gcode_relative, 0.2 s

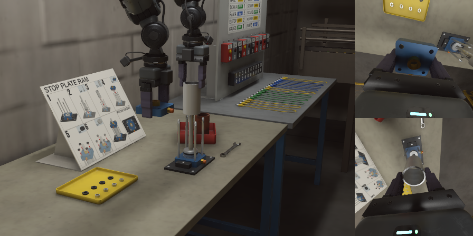R 302 -2 279, 0 0 -100, -100 0 0, 56. L 303 238 244, 0 0 -100, -1 -100 0, 82. Base. Camera -312 1336 564, 43 -86 -26, -89 -45 1

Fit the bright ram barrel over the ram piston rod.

T1 G91 G1 X0.3 Y-0.5 Z-45.2 A0.0 B0.0 C0.0 S44.5
T2 G91 G1 X0.0 Y0.0 Z0.0 A0.0 B0.0 C0.0 S70.0
